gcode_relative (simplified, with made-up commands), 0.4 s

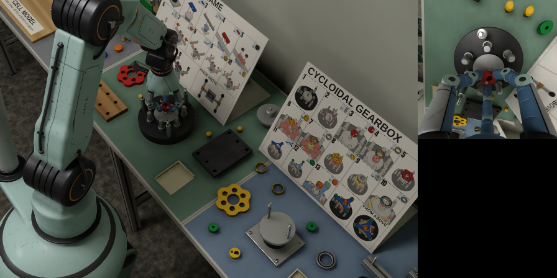R 349 144 83, -1 0 -100, 99 -13 0, 22, tips 0 -17 146, 17 10 146, -17 10 146. Base. Camera -164 -708 1265, 37 46 -81, 78 -62 0

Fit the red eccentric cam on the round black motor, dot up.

G91 G1 X0.1 Y-0.1 Z-19.5 A0.0 B0.0 C0.0 S6.9
